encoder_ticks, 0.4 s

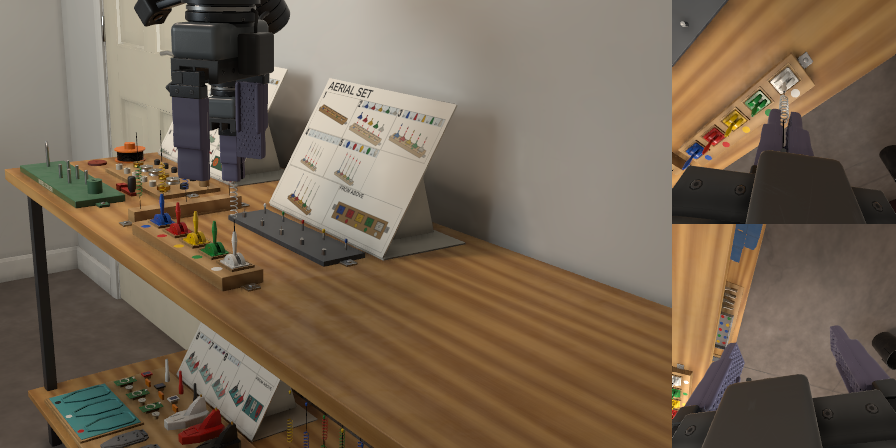R joints 16 0 -3 86 2 -101 1, 523 -226 1100, 0 0 -100, 0 -100 0, 94. L joints 4 43 -46 101 -60 -54 117, 264 234 960, 1 0 -100, 16 -99 0, 9. Torso joints 742. Base. Camera 928 -904 1268, -38 88 -29, 92 40 2
2228,2044,2014,3022,2074,894,2057,94,2091,2536,1521,3202,1365,1435,3383,9,742,0,0,2048

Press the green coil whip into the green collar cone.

2228,2044,2014,3023,2074,893,2057,94,2080,2542,1520,3214,1369,1432,3386,19,742,0,0,2048
